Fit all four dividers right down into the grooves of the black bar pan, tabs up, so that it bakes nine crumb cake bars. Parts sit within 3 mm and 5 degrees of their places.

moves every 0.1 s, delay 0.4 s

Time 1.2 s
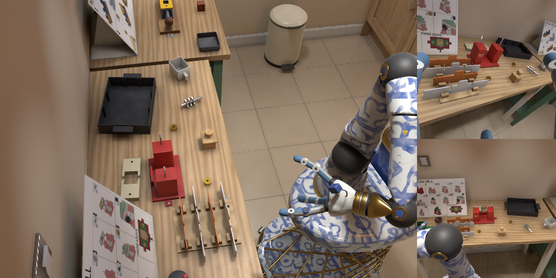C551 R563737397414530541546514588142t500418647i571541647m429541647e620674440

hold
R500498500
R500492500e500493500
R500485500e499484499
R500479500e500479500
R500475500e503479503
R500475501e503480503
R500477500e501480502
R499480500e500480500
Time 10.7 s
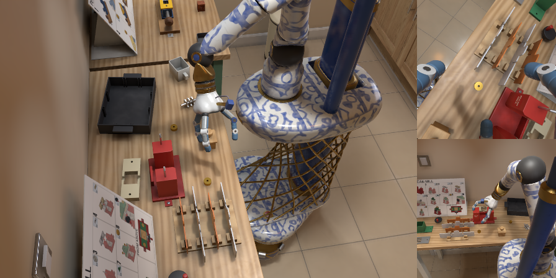C551 R511752444515582445403501475099t500439647i548528647m452528647e563649496

R511517455499503501500t500508500i489494500m511494500e509518471
R511517457499503500500t500509500i489494500m511494500e510518473
R510515462499503501500t500512500i489493500m511494500e508517478
R507510472499502501500t500512500i489493500m511493500e506513485
R504506481t500513499i489494499m511494499
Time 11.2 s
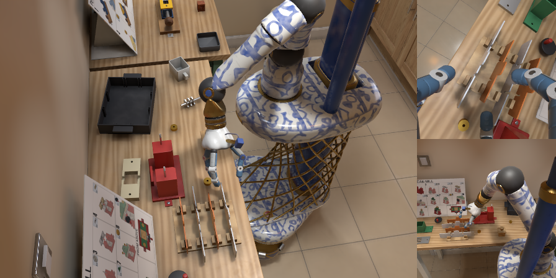C551 R517762419512582444402501480068t500452647i534519647m466519647e567658480

R502503491499501500500t500513499i494497499m506497499
Rt500513500i496498500m504498500
R500499500t500506500i499499500m501499500
Rt500505498i489494496m511493496
Rt500502500i499499500m501499500
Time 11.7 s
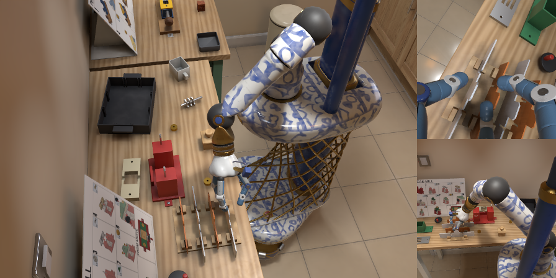C551 R521768405510582444401500483033t500470646i518511647m482511647e570665472

Rt500504499i496498498m504498498
Rt500511496i490494494m510494494
Rt500502501i503502501m497502501
hold
R500499501
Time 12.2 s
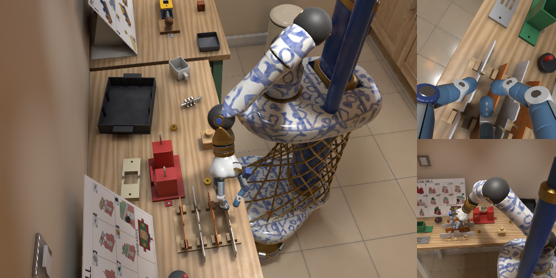C551 R521768405510582443401500483019t500479646i513508645m487508645e570665472

hold
hold
R499509502
R499518503
R499524503
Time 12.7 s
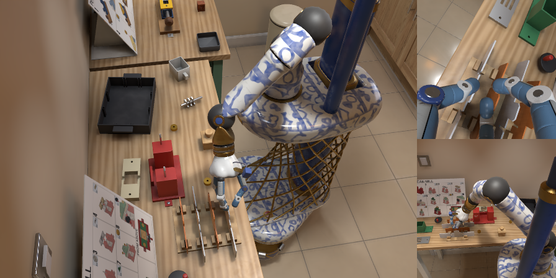C551 R521767405510582443401500483021t500481647i516509646m484509646e570664472

R500526502t500503500i498499500m502499500
R500523501t500506500i496498500m504498500e498514486
R500518501
R500510501t500506500i496497500m504497500
Rt500506500i496497500m504497500
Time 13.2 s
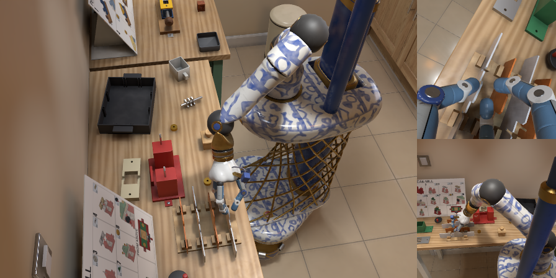C551 R521777406510582444401500483021t500482647i516509646m484509646e567669467

Rt500506500i496497500m504497500
Rt500501499i495497500m504498500
Rt500500499i495497500m500500499
Ri494496499m499500499
Rt500503499i498498498m502498499
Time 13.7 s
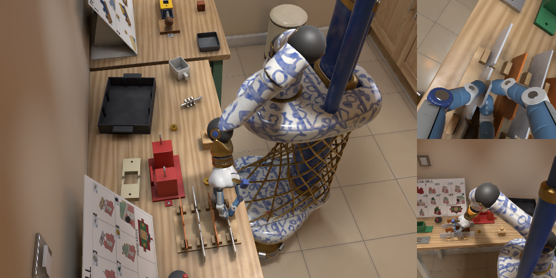C551 R521782407510582443401500483008t500490648i511507647m489506647e567672464

Rt500513493i487491490m514491492
R500498500t500523487i476485480m526485482
R500491500t500528481i470481472m530482473
R500482500i471482473
R500472501
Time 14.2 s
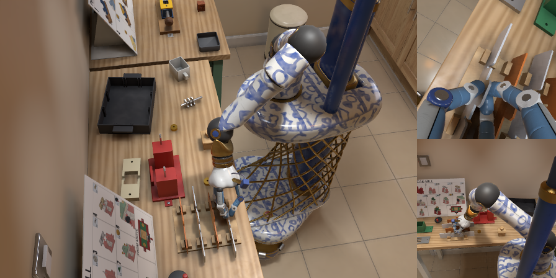C551 R521782407510582443401500483002t500490647i506505646m492505646e567672464

R498465503
R493466516e503480523
R487470530e499480525
R485476539500501500500e495479527
R485480544e493480528
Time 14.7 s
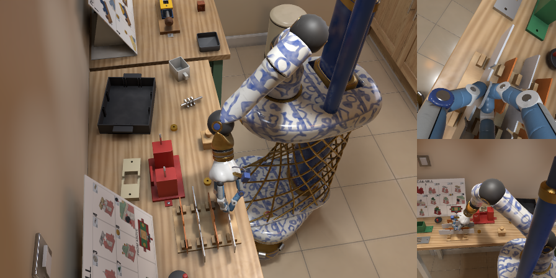C551 R521771407510582443401500483000t500492646i504504645m494504645e568665471

R485483546501501500500e492483529
R485485547501502499500e492485529
R484486547e492487527
R484488547500501500500e492489525
R483489547500501500500
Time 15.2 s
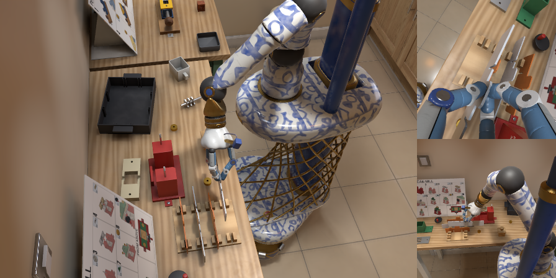C551 R513758426508582443401499485000t500492646i504504645m494504645e567656483

R482490547501501500500
R480491546501502500500
R479492546e490499508
R478493546501501500500e487502500
R477494545501502500500
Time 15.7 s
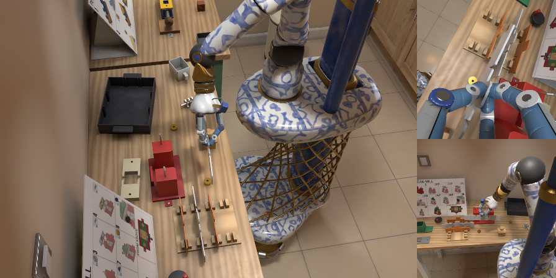C551 R503751454506582442401499488000t500492646i504504645m494504645e561648502

R475495545
R474497544501501500500
R471498543501502500500e468513488
R470499542500502500500e463516489
R469501541500502500500
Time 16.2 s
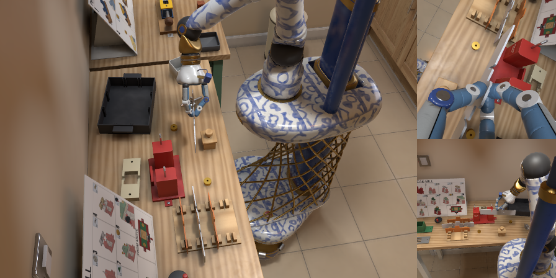C551 R491747480505582443400499491000t500492646i504504645m494504645e553648504

R467502539
R465503537501502500500
R463505535e458523506
R461507532500502501500e458526509
R459510529500502501500e461527513
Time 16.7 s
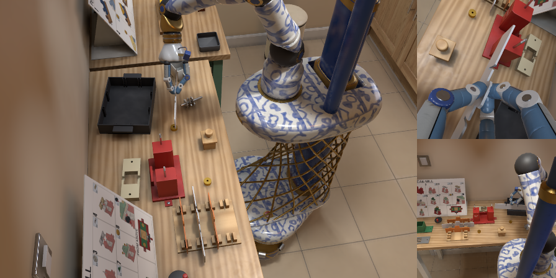C551 R474747503503582443400500494000t500492646i504504645m494504645e533657501

R458511526500502501500e463529516
R456512522500503501500
R454515517
R454516514500502502500
R456516510500503502500
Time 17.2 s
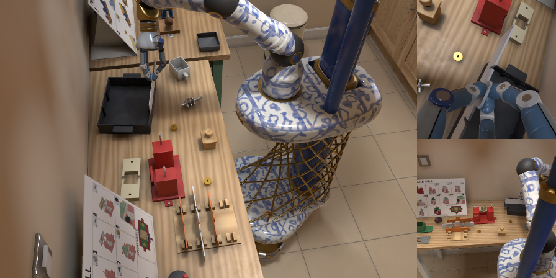C551 R452751520503582443400501497000t500492646i504504645m494504645e510672508

R460515506
R469512502
R479508500
R489503498
R497500498500501501500
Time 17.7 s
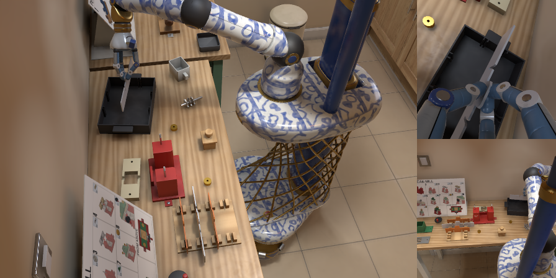C551 R428760528501582443400501500000t500492646i504504645m494504645e494690521

hold
hold
R501509495503499501500e500503488
R502518492506497501500
R501519493505497501500
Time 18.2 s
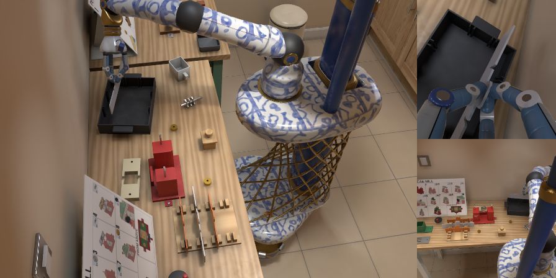C551 R423763528500582442400500501000t500492646i504504645m494504645e492694524

R501515497503499501500
R501511499502500500500
R500508499
R500505498
R500502497499500500500
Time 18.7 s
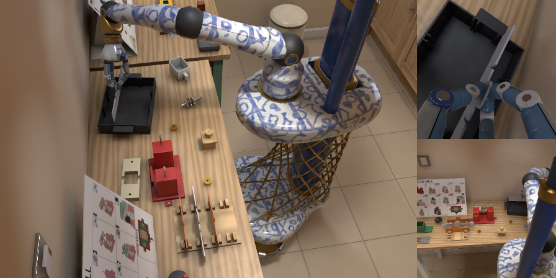C551 R423770525500585448400498497000t500492646i504504645m494504645e492696518

R500504500496500500500
R500506504494500500500
R500504503
hold
hold
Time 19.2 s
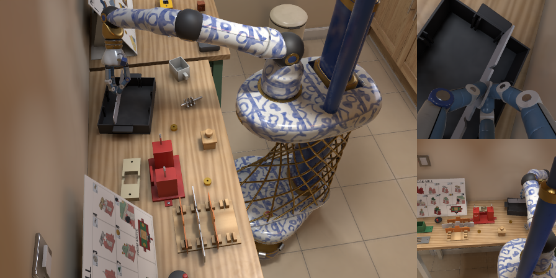C551 R423774525500584447400499497000t500492646i504504645m494504645e491698519

hold
R500507501
R500515501
R500517501
R500516500
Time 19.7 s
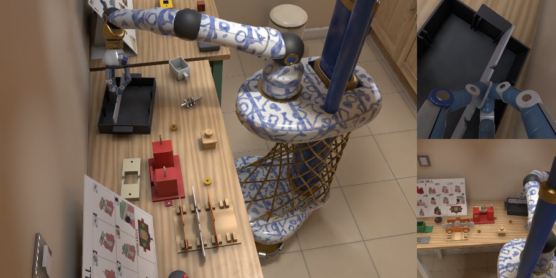C551 R423775525500583444400498497000t500492646i504504645m494504645e490699521

R500512500
R500507500t500520487i478486481m522486482
Rt500507496i492495495m508495495
R501499500t500499500i501500500m499500500
Rt500499500i501501500m499501500
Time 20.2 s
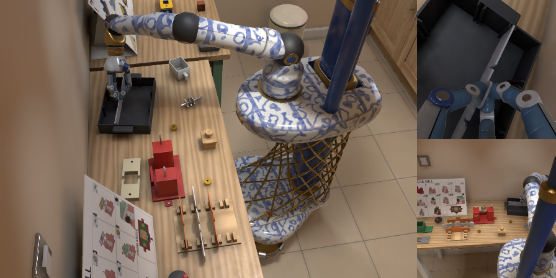C551 R423783525500583444400499497000t500492646i504504645m494504645e489703521

Rt500499500i501501500m499501500
Rt500499499i501501499m499501499
Rt500495499i505502500m495502500
Rt500491499i508503500m493503500
Rt500493500i508503501m493503501
Rt500497501i506502501
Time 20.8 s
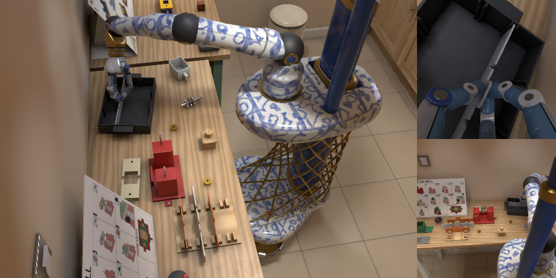C551 R423783525500583444400498497005t500488647i507506646m492506645e489703521

Rm497501501
hold
R500495500
R500488500e501497497
R500480500
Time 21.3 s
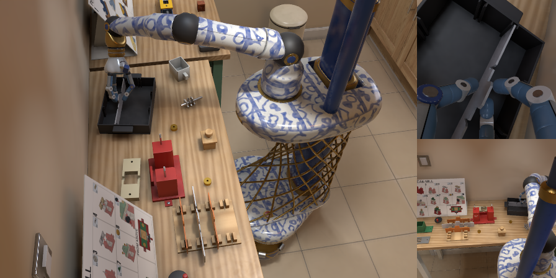C551 R423783525500583444400498497021t500481647i516509646m485509646e489703521

R500475499
R509472494
R520471486
R529471479499499500500
R534472475499498499500e524466472
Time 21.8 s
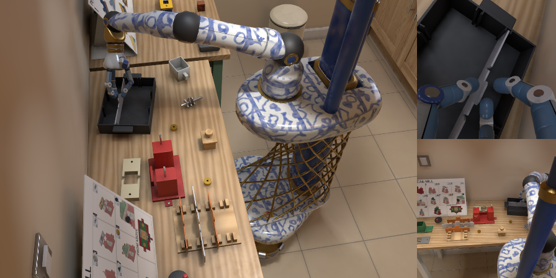C551 R423775525500583444400498497022t500481647i516509646m484509646e490700520

R536475473e527468471
R537479470500498499500e531469474
R538483469e533471477
R538485468500497498500e534473480
R538488467e535474483
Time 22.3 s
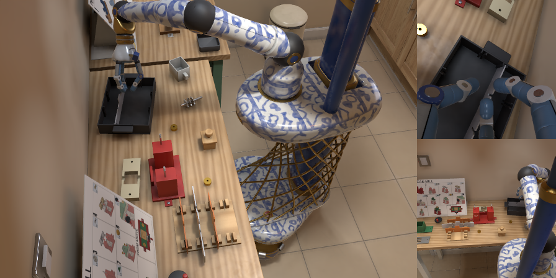C551 R439760514500582443400498497022t500481647i516509646m484509646e502681507

R537490465500498499500e536476485
R537492464500498499500e537479487
R536494464500498499500e537481491
R534496462500498499500e535483494
R533498461500498499500e533485496
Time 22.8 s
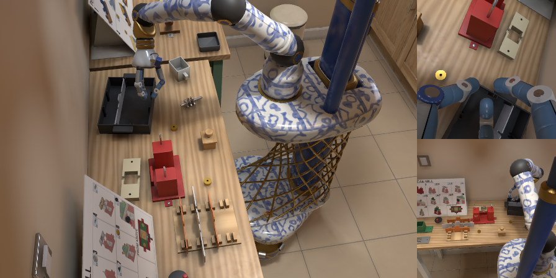C551 R459752496502582443400498494022t500481647i516509646m484509646e522665496

R532500460500498499500e531488497
R530500459500498499500e529490498
R528502458500498499500e525493498
R526504457499498500500e522496496
R524505456499498500500
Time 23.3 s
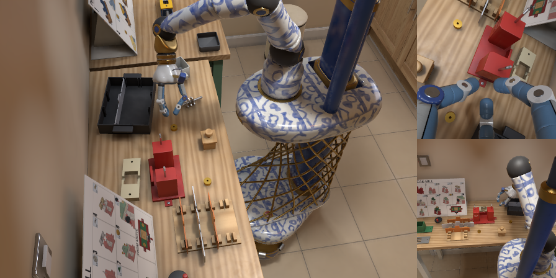C551 R478751474504582443400499491022t500481647i516509646m484509646e542656493

R522507456
R519509455500499500500
R516510453500498500500e510509481
R513511452e507513476
R510512452499499500500e505515475
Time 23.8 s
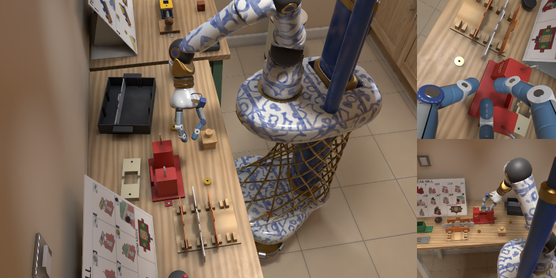C551 R493753450507582443401499488022t500481647i516509646m484509646e554654490

R507513453499499500500e502518475
R503515452499499500500e500521474
R500515454499499500500e497522474
R497514459e495522477
R496511468499499501500e495518483
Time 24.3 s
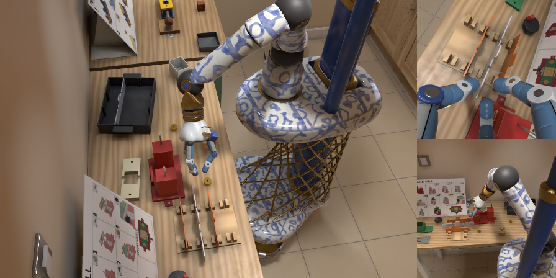C551 R500760423509582444401500485022t500481647i516509646m484509646e558661477

R497508478e496513489
R497504489e498507494
hold
hold
hold
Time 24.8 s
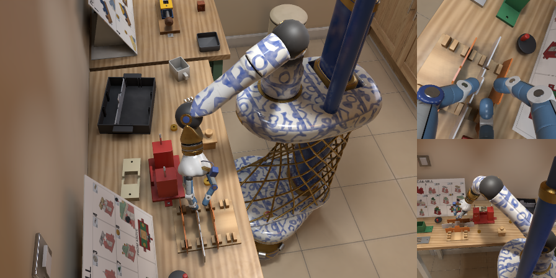C551 R499767403510582444402500482022t500481647i516509646m484509646e556672466

R499509500499500500500
R499518500
R499524501
R500526501t500503500i498499500m502499500
R499523501t500506500i496498500m504498500
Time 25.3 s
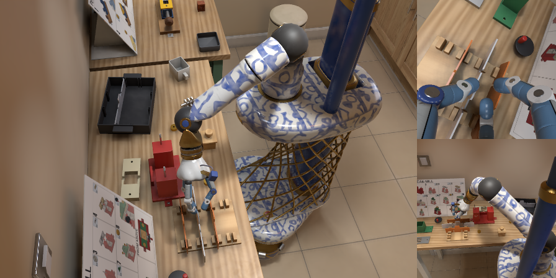C551 R499769402510582443402500482022t500481647i516509646m484509646e555673465

R499518500e497512492
R500510500t500506500i496497500m504498500
Rt500506500i496497500m504498500
Rt500506500i496497500m504498500
Rt500501499i495497499m504498500
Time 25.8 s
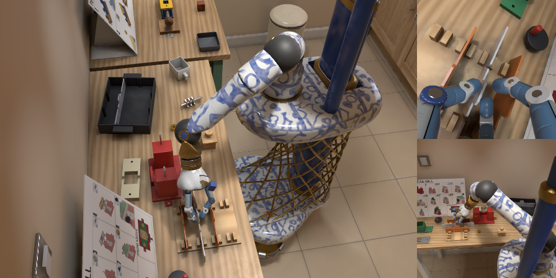C551 R498782403510582443402500483014t500486647i513508647m487508646e552680461

Rt500500499i495497499m502498500
Ri495496499m499500500
Ri495496500
Rt500507497i494496496m507496496
R500498500t500517491i482489486m520488487
